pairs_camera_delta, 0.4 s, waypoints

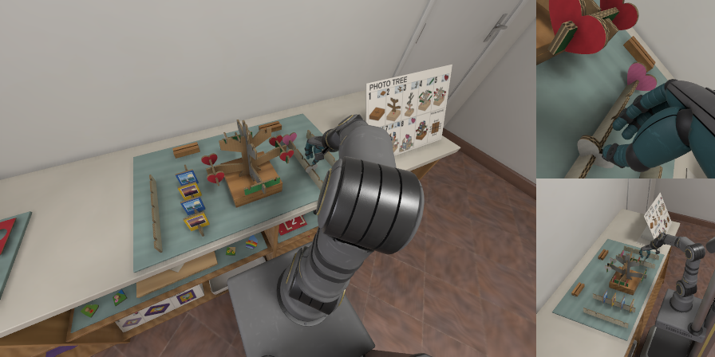R 152 -68 678, 0 63 78, -40 -71 57, 17, tips 13 25 105, 18 54 106, 3 54 105. Base. Head -23 51. Camera 577, 0 -63 -78

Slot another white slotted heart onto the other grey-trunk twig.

position x=+0 y=+20 z=+25 rotation rx=-0.1 ry=+0.1 rz=-0.1 thumb thumb_x=+0 thumb_y=+0 thumb_z=+0 index index_x=+0 index_y=+0 index_z=+0 middle middle_x=+0 middle_y=+0 middle_z=+0 | base forward=+0 left=+0 turn_left=+0.0 | head pan=+0.1 tilt=-0.1
